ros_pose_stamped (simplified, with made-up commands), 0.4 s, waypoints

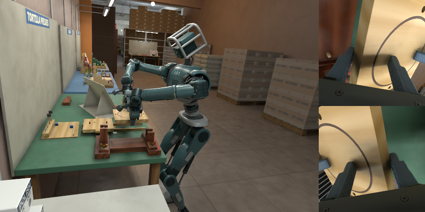R 444 101 966, 1 57 -82, -2 -82 -57, 57. L 445 244 966, -1 -58 -81, -1 -81 58, 56. Base. Camera 645 1332 1387, -30 -91 -29, -95 29 8
right_pose: {position: {x: 0.4438, y: 0.1015, z: 0.9660}, orientation: {x: -0.954, y: 0.011, z: 0.000, w: 0.299}}
right_gripper: {position: 0.0566}
left_pose: {position: {x: 0.4451, y: 0.2439, z: 0.9659}, orientation: {x: 0.952, y: -0.008, z: -0.004, w: 0.306}}
left_gripper: {position: 0.0564}
base: {forward: 0.0000, left: 0.0000, turn_left: 0.000}

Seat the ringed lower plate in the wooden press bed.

right_pose: {position: {x: 0.4615, y: 0.1914, z: 0.9193}, orientation: {x: -0.951, y: 0.015, z: -0.001, w: 0.308}}
right_gripper: {position: 0.0546}
left_pose: {position: {x: 0.4648, y: 0.3239, z: 0.9173}, orientation: {x: 0.952, y: -0.014, z: -0.001, w: 0.306}}
left_gripper: {position: 0.0547}
